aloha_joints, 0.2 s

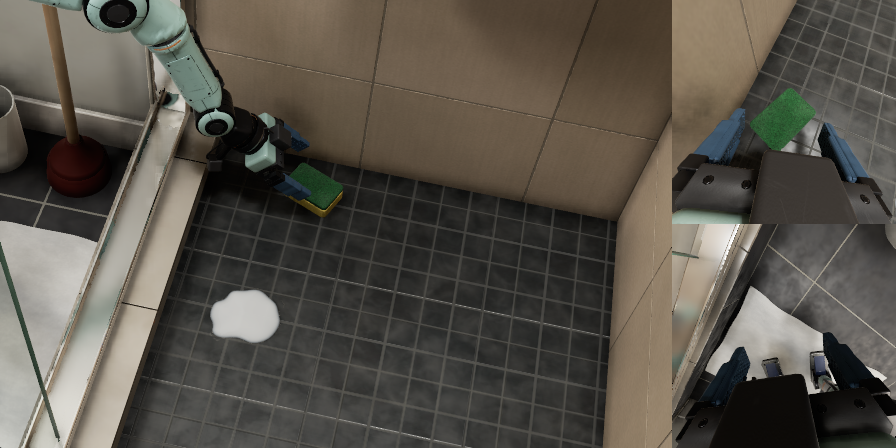R joints -39 67 -27 102 1 10 25, 298 0 313, 0 0 -100, 0 -100 0, 94. L joints 66 83 11 52 -5 -22 -11, 185 707 176, 31 60 -74, 85 -52 -6, 94. Torso joints 18. Camera 1151 -13 1766, -43 37 -82, 55 83 8
[1.160, 1.453, 0.196, 0.915, -0.083, -0.376, -0.185, 1.00, -0.680, 1.162, -0.465, 1.784, 0.016, 0.177, 0.436, 1.00, 0.018]

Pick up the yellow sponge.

[1.152, 1.512, 0.219, 0.830, -0.038, -0.439, -0.144, 1.00, -0.679, 1.162, -0.464, 1.784, 0.016, 0.177, 0.436, 1.00, 0.018]
